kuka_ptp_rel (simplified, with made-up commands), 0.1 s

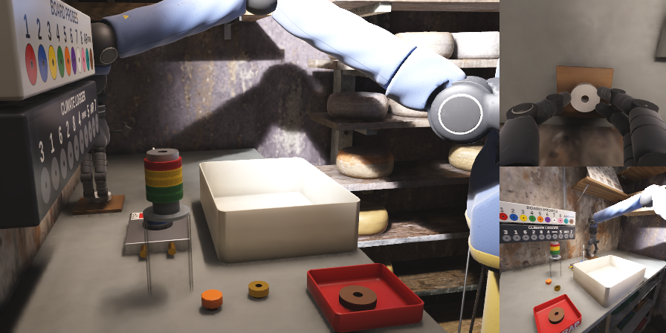R joints -2 122 -29 81 -64 36 39, 462 -982 902, -1 0 -100, 74 67 -1, 43, tips 0 -32 177, 15 34 178, -15 34 178. Torso joints 496. Base. Camera 1162 -108 1222, -82 -52 -24, -53 85 -1

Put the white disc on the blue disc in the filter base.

PTP_REL {A1 0.71, A2 0.90, A3 0.58, A4 1.26, A5 -0.78, A6 0.19, A7 0.79}
GRIP(28.9)
